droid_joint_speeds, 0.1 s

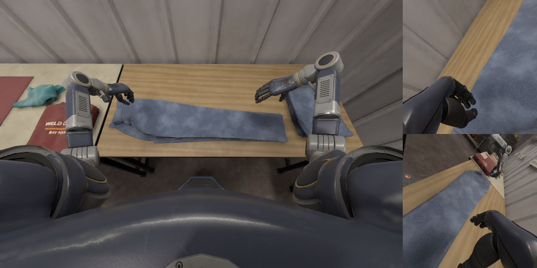R joints 49 53 -41 59 70 -102 -101, 521 -338 993, 15 0 -99, -3 100 -1, 96, tips 15 -12 123, 21 106 124, 4 106 126, -13 107 122, -28 104 102. L joints 55 47 -44 60 60 -76 -58, 551 393 940, -2 2 -100, -79 61 3, 6, tips 15 -37 124, 21 -58 126, 4 -57 125, -13 -59 122, -28 -60 109. Torso joints 699. Base. Head 0 66. Camera 94 0 1537, 41 0 -91, 0 -100 0

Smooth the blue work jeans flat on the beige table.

[0.00, 0.00, 0.00, 0.00, 0.00, 0.00, 0.00, 0.00, 0.000, 0.000, 0.000, 0.000, 0.000, 0.000, 0.000, 0.000, 0.000, 0.000, 0.000, 0.000, 0.000, 0.000, 0.000, 0.07, -0.19, -0.01, 0.15, -0.31, 0.24, 0.42, 0.94, 0.000, 0.000, 0.000, 0.000, 0.000, 0.000, 0.000, 0.000, 0.000, 0.000, 0.000, 0.000, 0.000, 0.000, 0.000, 0.000, 0.000, 0.000, 0.00, 0.00, 0.00]
